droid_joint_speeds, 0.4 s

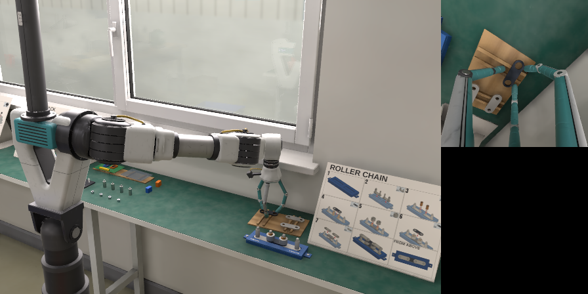R joints 78 47 -94 67 86 -71 19, 676 -435 20, 4 0 -100, 100 4 4, 49, tips 0 -31 199, 27 15 199, -27 16 200. Torso joints 361. Base. Camera -847 -948 893, 84 41 -35, 44 -90 1

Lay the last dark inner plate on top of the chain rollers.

[0.00, 0.00, 0.00, 0.00, 0.00, 0.00, 0.00, 0.79, 0.000, 0.029, 0.002, -0.010, -0.005, 0.003, 0.010, -0.005, 0.000, 0.000, 0.000, 0.000, 0.000]
